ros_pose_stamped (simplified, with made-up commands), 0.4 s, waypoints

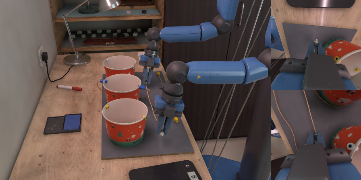R 445 -188 871, 20 29 -93, 98 -8 18, 14. L 445 229 894, 19 6 -98, 98 -8 19, 14. Base. Camera 611 997 1506, -8 -86 -50, -100 10 -1
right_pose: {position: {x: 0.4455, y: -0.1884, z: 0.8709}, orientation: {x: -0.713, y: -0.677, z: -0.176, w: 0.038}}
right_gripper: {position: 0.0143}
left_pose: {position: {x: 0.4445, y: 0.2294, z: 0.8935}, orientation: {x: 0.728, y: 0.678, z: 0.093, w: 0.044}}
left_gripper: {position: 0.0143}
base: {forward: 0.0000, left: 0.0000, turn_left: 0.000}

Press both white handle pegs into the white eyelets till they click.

right_pose: {position: {x: 0.4520, y: -0.2095, z: 0.9243}, orientation: {x: -0.830, y: -0.532, z: -0.166, w: -0.034}}
right_gripper: {position: 0.0002}
left_pose: {position: {x: 0.4398, y: 0.1678, z: 0.9729}, orientation: {x: 0.835, y: 0.528, z: 0.130, w: 0.087}}
left_gripper: {position: 0.0005}
base: {forward: -0.0001, left: -0.0002, turn_left: 0.000}
